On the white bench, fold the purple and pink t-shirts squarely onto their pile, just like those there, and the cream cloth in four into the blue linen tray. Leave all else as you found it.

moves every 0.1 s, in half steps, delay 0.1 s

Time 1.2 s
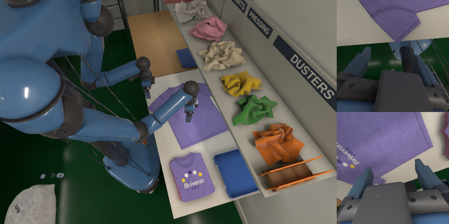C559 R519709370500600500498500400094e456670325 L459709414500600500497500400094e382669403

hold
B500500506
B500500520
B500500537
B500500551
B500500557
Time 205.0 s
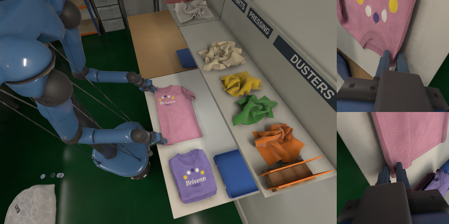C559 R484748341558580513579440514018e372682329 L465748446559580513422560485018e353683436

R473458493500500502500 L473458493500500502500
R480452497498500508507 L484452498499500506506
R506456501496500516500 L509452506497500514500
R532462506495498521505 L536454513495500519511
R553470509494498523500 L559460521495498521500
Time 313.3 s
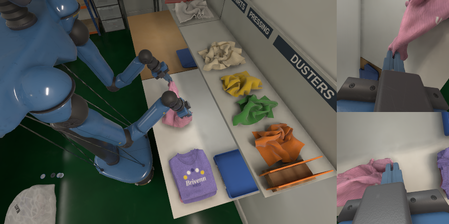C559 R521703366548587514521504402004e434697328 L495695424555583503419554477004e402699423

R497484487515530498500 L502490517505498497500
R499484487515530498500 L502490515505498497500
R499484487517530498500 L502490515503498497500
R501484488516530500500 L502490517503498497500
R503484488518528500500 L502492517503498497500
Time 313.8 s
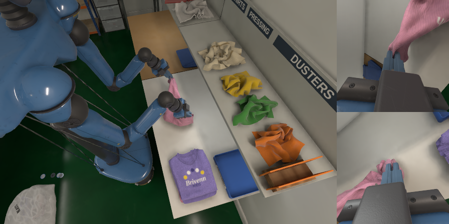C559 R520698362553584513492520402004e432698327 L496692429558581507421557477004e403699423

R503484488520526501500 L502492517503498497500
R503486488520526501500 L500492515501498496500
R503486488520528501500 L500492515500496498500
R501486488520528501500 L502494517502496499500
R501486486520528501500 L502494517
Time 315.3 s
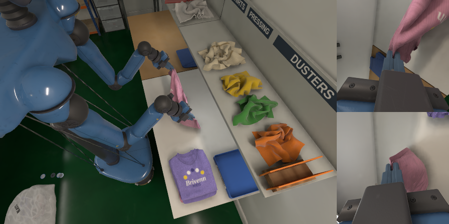C559 R523688352562577515432562460004e432698325 L498687442563577514427564475004e405698426

L501498504
R499498498502502500500
hold
hold
hold
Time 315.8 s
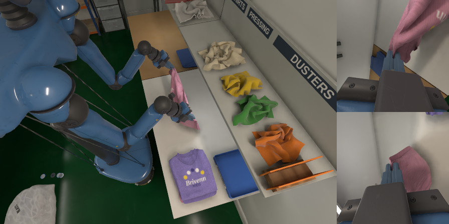C559 R523687352562577514430563466004e432698325 L498687443563576514428564475004e405698426

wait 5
B495501500
B485502500
L496498499500500500500 B473504500
R490494500 B462505500
B453507500
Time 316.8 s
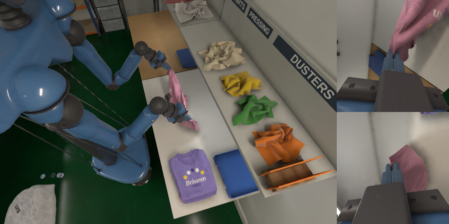C559 R516688351562577514430563466004e426698324 L491688443562577514427564475004e399698425

B445508500
B440508500
B438508500
B439509499
B441509499
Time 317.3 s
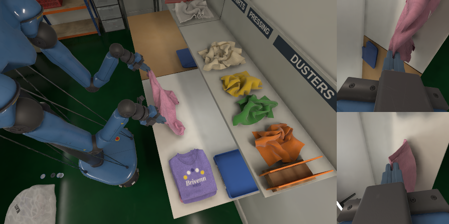C559 R482687348562577514430563466004e395698321 L457687439563577514428564475004e368698422

B445508500
B453507500
B462505500
B472504500
B484502500
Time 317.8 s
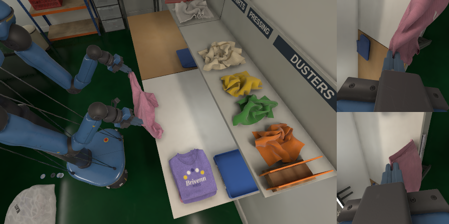C559 R455687345563577514430563466004e366698318 L430686437563576514428564475004e340698419

hold
hold
hold
hold
hold
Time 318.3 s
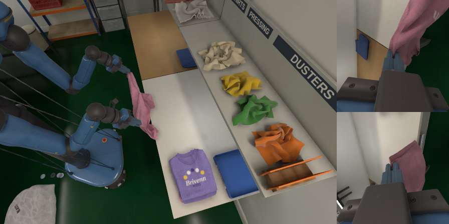C559 R454688345562577514430563466004e362698318 L429687437562577514427564475004e336698419

hold
hold
hold
hold
hold
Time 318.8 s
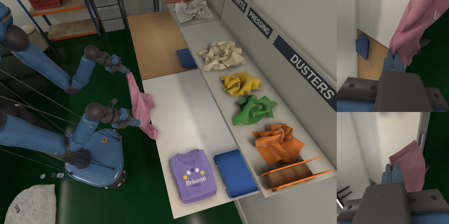C559 R453687345562577514430563466004e362698318 L428687436563577514428564475004e336698419

hold
hold
hold
hold
hold
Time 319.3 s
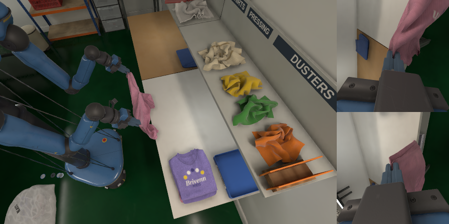C559 R453687345562577514430563466004e362698318 L428687436563577514428564475004e336698419

hold
hold
R498492500e500494500 L498492500e500494500
R500480500e500480500 L498480500e500480500
R500466500e500466500 L500466500e500466500
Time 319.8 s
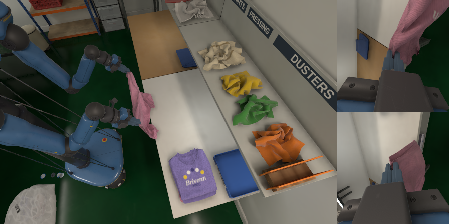C559 R453686345562577514430563466004e363697318 L428686436563577514427564475004e336698419

R498454500e504458501 L500454500e504458501
R498448500e508458502 L500448500e508458502
R500452500e506458501 L500450500e508458502
R500458500e502460500 L500458500e502460500
R500460500e500460500 L500462500e498460500
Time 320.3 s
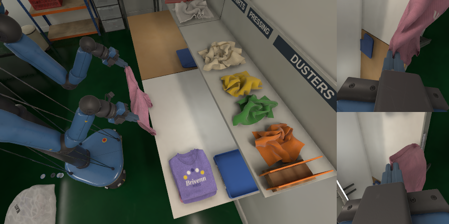C559 R453673345562577514430563466004e364687318 L428673436563577514427564475004e337687419

R500462500e498460500 L498462500e496460499
R500460500e498460500 L498460500e498460500
R498460500e498460500 L500460500e500460500
R500460500e500460500 L500458500e500460500
R500462500e498460500 L500460500e498460500
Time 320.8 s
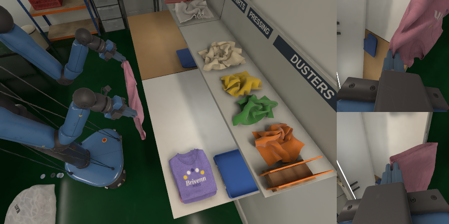C559 R453662345562577514430563466004e364675318 L428662436563577514427564475004e337676419

R500470500e491462496 L500470500e490462498
R498484500e491476496 L500484500e488476497
hold
L498500500
hold
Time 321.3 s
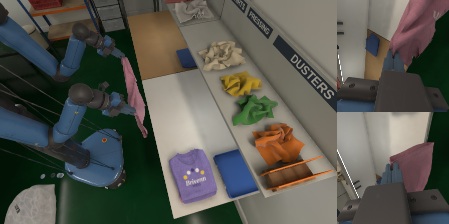C559 R453657345562577514430563466004e362668318 L428657436563577514428564475004e336668419

hold
hold
hold
R498502493 L494502509
R497504487 L489504520
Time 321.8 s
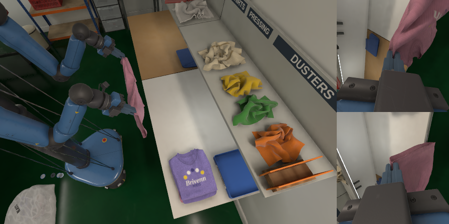C559 R453657345562577514430563466004e362668318 L428657437563577514427564475004e336668419

R498504485 L488506524
R498504485 L491506520
L495504513
L497500503
hold
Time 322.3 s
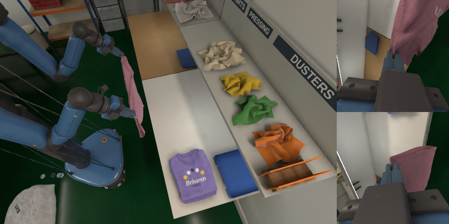C559 R453659342562577514430563466004e360668316 L426659441563577514428564475004e333669420

hold
hold
hold
hold
R499500498 L502498500
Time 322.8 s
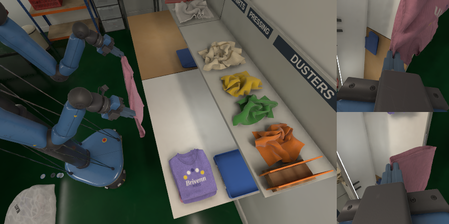C559 R453659342562577514430563466004e360668316 L426659441563577514427564475004e333669420

hold
hold
R500498500
hold
hold
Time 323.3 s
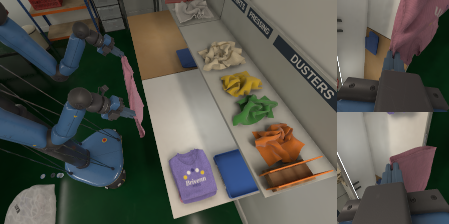C559 R453659341562577514430563466004e360668316 L426658441563577514427564475004e333669420

hold
hold
hold
hold
hold
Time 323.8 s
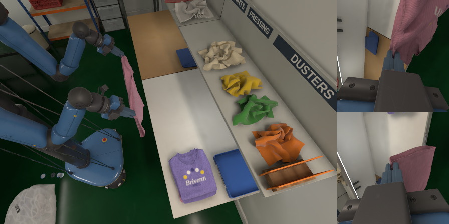C559 R453659341562577514430563466004e360668316 L426659441563577514427564475004e333669420

hold
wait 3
R498516500 L498516501
R500536498 L498536501
R500556498 L498556501500500502500
R499570498500500502500 L498570501
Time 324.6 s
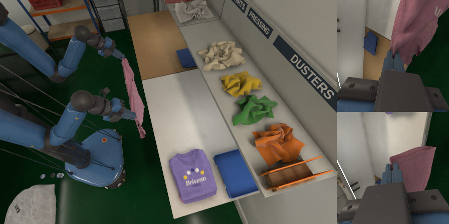C559 R453664341562577514430563466004e358669315 L426664442562577514427564475004e330669419

R500576498 L500576502
R502576499500500502500 L500576500500500502500
R502578500 L500576500
R502578500500500502500 L500576502500498502500
R502576500500500502500 L500576502500498502500
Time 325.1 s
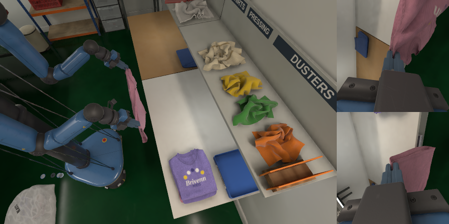C559 R453686341561578514429561466004e347670312 L426686442561578514426562474004e320670416

R504578499500500502500 L502578500500500502500
R508580500500500502500 L506580501500500502500
R512580503500500502500 L510582502500500502500
R516578504499500504500 L514578503500500502500
R519572505 L519572505500500502500
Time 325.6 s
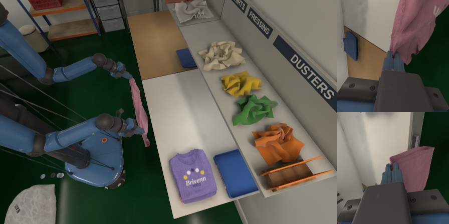C559 R456708342558580514427559465004e344670312 L428708442559580513424560474004e316670416

R525564506 L525564506
R533558508 L531556508
R549552510 L547552512
R563546514 L562546515
R570534517500502498500 L570534517500500498500
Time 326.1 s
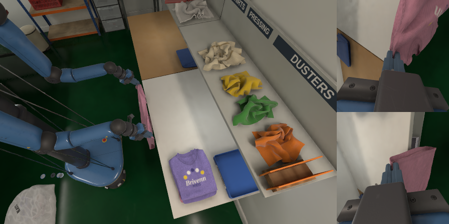C559 R466726344558580513427558465004e354670314 L438725445558580513424559474004e325670418

R574522518501502496500 L574522518501500496500
R574512518501500494500 L574512518501500494500
R572504516501500494500 L572504518501500494500
R572500518501500494500 L572500518501498494500
R574498518501500494500 L574498518502498492500
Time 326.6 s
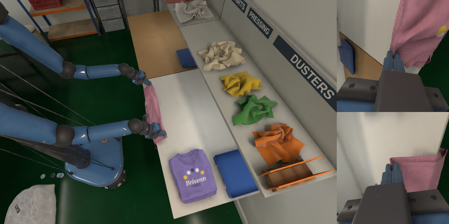C559 R486731349561578514429562466004e374665320 L459731449561578514426562474004e345666423

R572500518501500494500 L572500518502500492500
R564500516501500494500 L564500518501500494500
R550498513501500494500 L550498515501500496500
R535496507 L535498509
R516496502 L517496504500500498500
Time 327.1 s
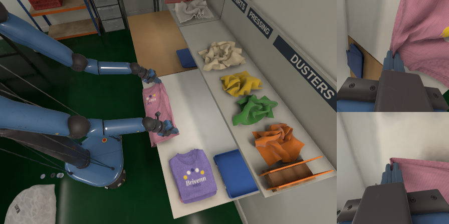C559 R504731353565575515432566467004e394653325 L476731453565575514429566475004e365657427

hold
hold
hold
hold
hold
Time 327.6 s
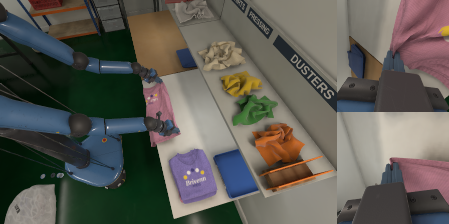C559 R505731353565574515432566467004e398651326 L477731453565574514430567475004e368655428

B503500500
R500500500 B508500500
B512500500
B515500499
B519500499
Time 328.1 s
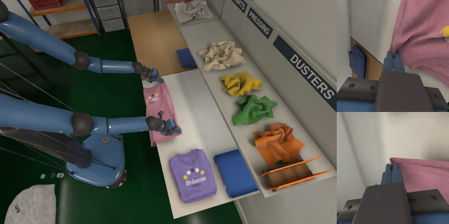C559 R508731354565574515432566467004e401651326 L481730454565574514430567475004e371655429

B522500499
B525500500
B527500499
B529500499
B530500499
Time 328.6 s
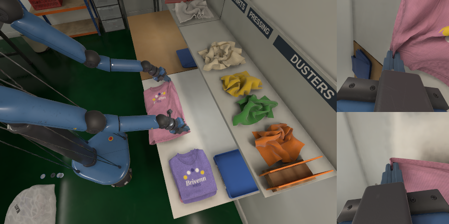C559 R522731356565574515432566467004e413651329 L494731457565574514430567475004e383655431

B531500499
B531500499
B531500499
B530500499
B528500499
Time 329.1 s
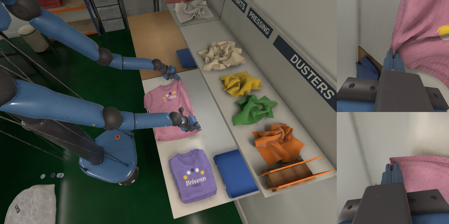C559 R539731359565574514432566468004e430651333 L512731460565574514430567475004e400655435

B526500500
B524501500
B522501499
B519500499
B515499500
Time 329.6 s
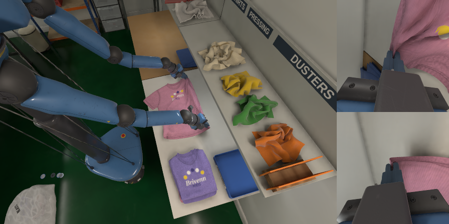C559 R552731362565574514432566468004e443651336 L525731463565574514429567476004e414655438

B511500500
B507500499
hold
hold
hold
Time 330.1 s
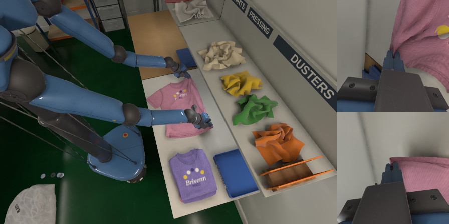C559 R556731363565575514432566468004e449651337 L530731464565574514429566476004e420655439

hold
hold
hold
hold
hold
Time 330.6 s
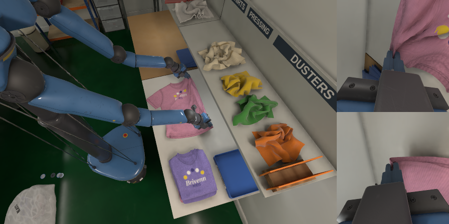C559 R556731363565574514432566468004e449651337 L529731464565574514429567476004e420655439

hold
R498506500e500508500 L498506500e500508500
R500522500e500522500 L500522500e500522500
R500538500e502536500 L500538500e500536500
R502546500e506536501 L502546500e504538501
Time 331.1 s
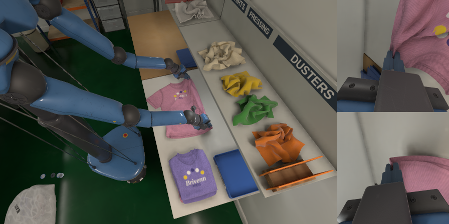C559 R556735363565574514432566468004e449653337 L529734463566574514429567476004e420657439

R502548500e510534502 L502548500e506536501
R500544500e506536501 L500544500e502538500
R500536500e498542500 L498536500e496542499
R498524500e486550497 L498524500e490546498
hold
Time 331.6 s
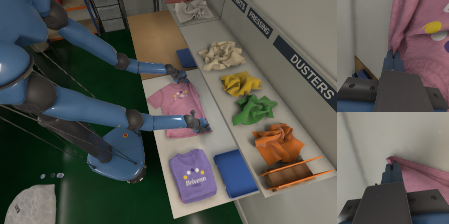C559 R556747363565574514432566468004e450663337 L530746464566574514430567476004e421668440

hold
hold
hold
hold
B501500500
B505500500
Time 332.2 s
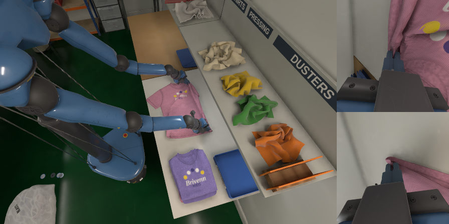C559 R556747363565574514432566468004e448667337 L529747463565574514429567476004e420671439

B512500500
B519500501
B523500501
B524500501
B523500500
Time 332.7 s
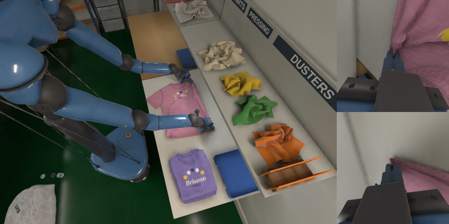C559 R564747365565574514432566468004e456667339 L538747466565574514430567476004e427671441

B519500500
B512500500
hold
hold
hold
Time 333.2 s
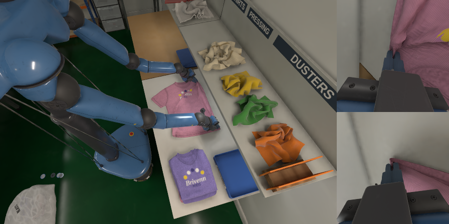C559 R572748367565575514432566468004e464667341 L545747468565575514429566475004e435671443

hold
hold
hold
R500500500500500500516 L500500500500500500516
hold
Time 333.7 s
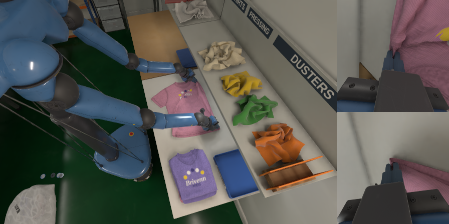C559 R571747367565574514432566468004e464667341 L545747467565574514429566476004e435671443

R498498500 L498498500
hold
hold
hold
hold
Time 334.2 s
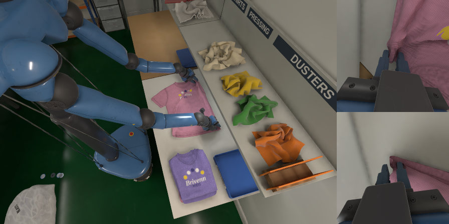C559 R571747367565574514432566468020e464667341 L545747467566574514430567476020e435671443

hold
R490482498 L490480498
R479462495500500502503 L479460495500500500503
R461446490499500504500 L461448492499500504500
R443440488500502506508 L445442488498500508508
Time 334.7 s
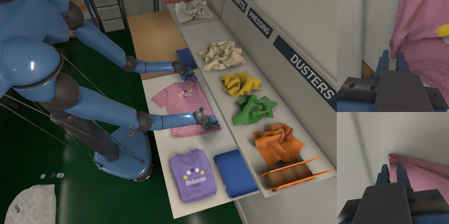C559 R568742366564575514431565468020e458671339 L542742467565575514429566475020e430674442

R428448484500504515500 L431448487496500516500
R418458482498506524507 L425460487494498523514
R410470480500506527500 L423472487494498525500
R406480479499506529505 L421482485495500528505
R406492479497506530500 L420492482494500532500
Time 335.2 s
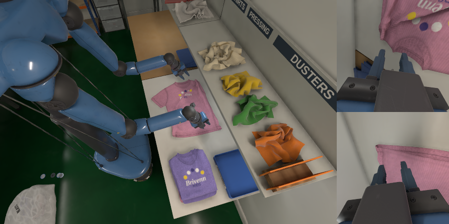C559 R546730361550586512419551471040e440681335 L521730463550586511419551472039e415681439

R406498481494506532504 L422496481492500533504
R411500484494506532500 L430500483492500531500
R421500486495506530500 L438502485493500527500
R437502488496504524500 L451502488495500521500
R455502491498502516500 L465502491496500517500
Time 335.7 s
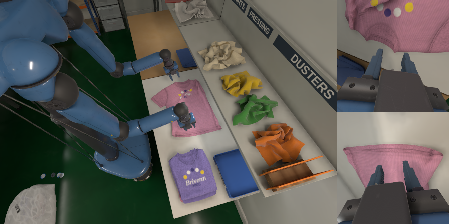C559 R522729357526596506407526474044e431684332 L502729459526596506408526470043e410683438

R477500494498502510500 L483500496
R492500498499502504503 L497500497499500504503
hold
L500500500
hold
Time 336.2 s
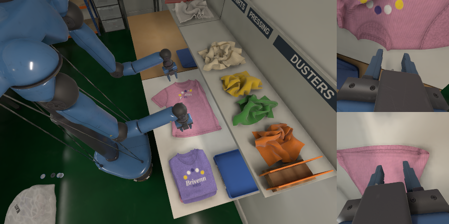C559 R517729356520598505405521475047e429684332 L499729458520598505407520470043e410683437

hold
R500500500
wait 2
R495514505499500504500 L500514500500502502500
R491530512499502506500 L500530500499504506500
R487548517498504510500 L500546502498506510500
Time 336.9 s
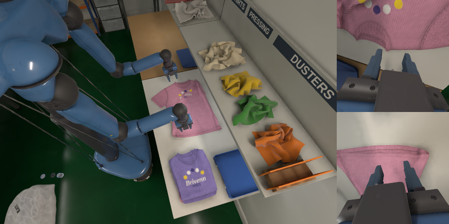C559 R517730357519598505405520475047e429684332 L499730458519598505407520470046e410683438

R483560518497504512500 L501560502497506512500
R486560513499506512500 L502562500500506510500
R492554508500506510500 L500554500500508508500
R495542503498504508500 L498542500499506506500
R496528501499504506500 L500530500500504502500
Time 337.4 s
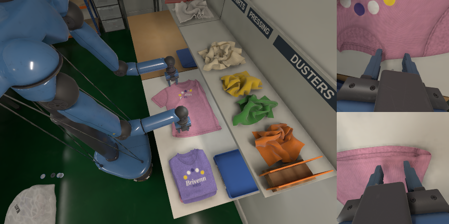C559 R513747361508600502402508480047e432683334 L499747459509600502403509477046e416681439

R498512500 L498516500
R498502500 L498502500500500500500
R498500500
hold
L500500500
L500502500
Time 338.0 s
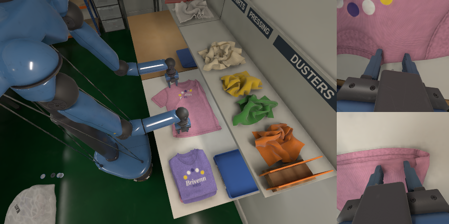C559 R513749361507600502402507481047e434683335 L499750459508600502403509478046e417680439

L500502500
L500502500
L500502500500500500491
L500502500
hold
L500504500
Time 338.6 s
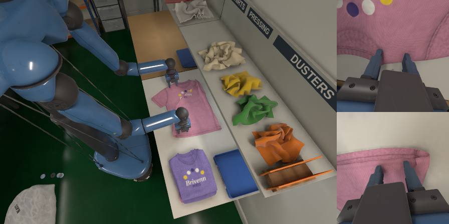C559 R513749361507600502402507481047e434683335 L499750459508600502403508478046e417680439

hold
hold
L500502500500500500496
hold
L502504500
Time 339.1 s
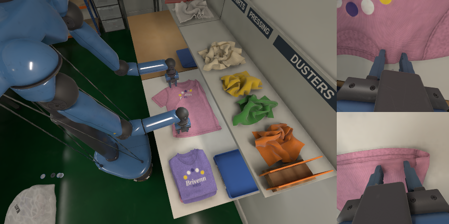C559 R513749361507600502402507481047e434683335 L499750459508600502403508478034e417680439

hold
L500502500500500500493
hold
hold
hold
L500504500500500498495
